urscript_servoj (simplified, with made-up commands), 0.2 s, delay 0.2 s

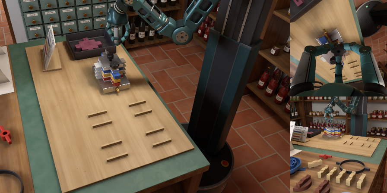R joints 49 18 111 -17 -93 -159, 333 -346 184, 0 0 -100, -23 97 0, 29, tips 0 -23 151, 20 11 151, -20 11 151. Torso joints 792. Base. Camera 1082 557 856, -55 -52 -65, -72 69 6
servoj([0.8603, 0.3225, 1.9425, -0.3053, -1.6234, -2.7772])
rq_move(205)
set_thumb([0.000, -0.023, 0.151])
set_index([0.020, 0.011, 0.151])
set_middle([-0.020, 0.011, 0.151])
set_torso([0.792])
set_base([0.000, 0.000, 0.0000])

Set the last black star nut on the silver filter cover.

servoj([0.8021, 0.4438, 1.7377, -0.3170, -1.5473, -2.7367])
rq_move(230)
set_thumb([0.000, -0.012, 0.147])
set_index([0.005, 0.003, 0.144])
set_middle([-0.005, 0.003, 0.144])
set_base([0.000, 0.000, 0.0002])
